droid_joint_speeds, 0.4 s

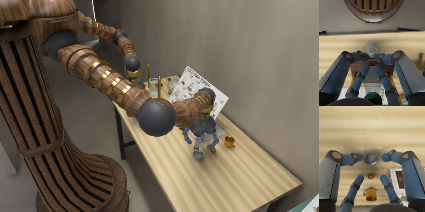R joints 67 78 -112 102 73 -71 -5, 611 -408 812, 1 0 -100, 70 71 1, 76, tips 0 -47 179, 48 0 179, 0 48 179, -47 0 179. L joints 29 62 -108 125 57 -93 55, 406 -21 838, 0 1 -100, -71 70 0, 27, tips 0 24 179, 24 0 179, 0 -23 179, -24 0 179. Torso joints 370. Base. Camera 91 -1104 1642, 32 75 -58, 92 -39 0

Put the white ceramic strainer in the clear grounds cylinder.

[-0.02, -0.06, -0.05, -0.11, 0.00, 0.06, -0.07, 0.61, 0.000, 0.000, 0.000, 0.000, 0.000, 0.000, 0.000, 0.000, 0.000, 0.000, 0.000, 0.000, 0.01, 0.00, 0.00, 0.01, 0.00, 0.00, 0.00, 0.86, 0.000, 0.000, 0.000, 0.000, 0.000, 0.000, 0.000, 0.000, 0.000, 0.000, 0.000, 0.000, -0.002, 0.000, 0.000, 0.000]
